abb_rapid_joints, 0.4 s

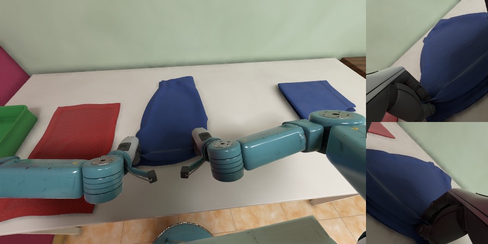R joints 68 37 -93 138 12 -100 95, 403 -105 820, 11 1 -99, 99 -1 11, 1, tips 17 42 122, 22 57 125, 4 58 125. L joints 72 37 -96 137 14 -97 97, 408 101 820, 11 -2 -99, -99 2 -11, 0, tips 13 -42 122, 16 -57 125, 3 -56 124. Torso joints 241. Base. Head -10 52. Camera 169 -13 1288, 61 -11 -79, -17 -99 0
T_ROB_R: MoveAbsJ [67.9,37.2,-92.8,137.7,12.4,-99.6,95.0], vmax, fine, tool0;
T_ROB_R: g_MoveTo 0.7;
T_ROB_R: Set_thumb [17.5,41.8,122.1];
T_ROB_R: Set_index [22.2,57.3,124.9];
T_ROB_R: Set_middle [4.2,57.8,124.7];
T_ROB_L: MoveAbsJ [71.9,37.2,-96.2,136.8,13.9,-96.5,97.0], vmax, fine, tool0;
T_ROB_L: g_MoveTo 0.0;
T_ROB_L: Set_thumb [13.1,-42.0,122.4];
T_ROB_L: Set_index [16.3,-56.6,124.7];
T_ROB_L: Set_middle [3.3,-56.4,124.4];
Set_torso [241.1];
Set_base [0.0,0.0,0.0];
Set_head [-9.9,51.9];

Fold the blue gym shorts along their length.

T_ROB_R: MoveAbsJ [70.5,38.3,-87.7,138.4,19.7,-99.1,93.2], vmax, fine, tool0;
T_ROB_R: g_MoveTo 0.0;
T_ROB_R: Set_thumb [19.4,67.9,109.0];
T_ROB_R: Set_index [19.9,37.4,115.7];
T_ROB_R: Set_middle [5.0,47.0,119.6];
T_ROB_L: MoveAbsJ [74.6,37.5,-91.3,137.1,21.5,-97.1,95.2], vmax, fine, tool0;
T_ROB_L: Set_thumb [19.1,-69.1,108.4];
T_ROB_L: Set_index [19.9,-36.6,116.0];
T_ROB_L: Set_middle [4.5,-47.9,120.3];
Set_base [0.1,-0.1,0.0];
